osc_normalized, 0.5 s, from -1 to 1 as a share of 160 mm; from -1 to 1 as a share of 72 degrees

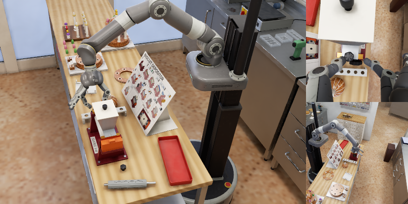R 676 169 190, -8 35 -93, 98 22 0, 51, tips 0 -44 177, 30 124 157, 0 30 178, -30 123 159. Base. Camera 619 1541 1333, -13 -76 -64, -99 13 5

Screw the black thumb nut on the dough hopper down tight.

[-0.128, -0.139, 0.001, -0.001, 0.004, 0.276, 0.49, 0.000, -0.013, 0.003, 0.000, 0.000, 0.000, 0.000, 0.000, 0.000, 0.000, 0.000, 0.000, 0.001, 0.000, 0.004]
